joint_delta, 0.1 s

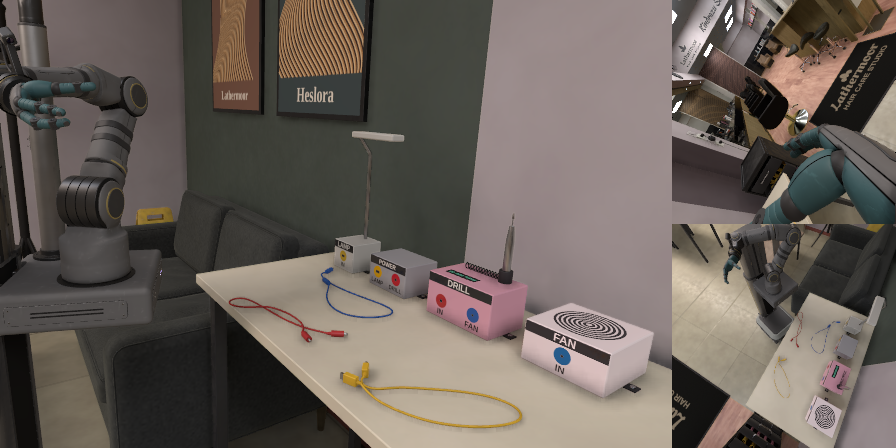R joints 111 -44 -12 137 70 69 24, 104 -270 460, 96 -28 6, -23 -87 -43, 81, tips 13 -10 103, 18 89 104, 3 90 105. Torso joints 537. Base. Camera 277 -1050 460, 27 93 -23, 96 -27 4

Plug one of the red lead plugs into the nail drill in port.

R500499500501500500500500i498500500m500484499
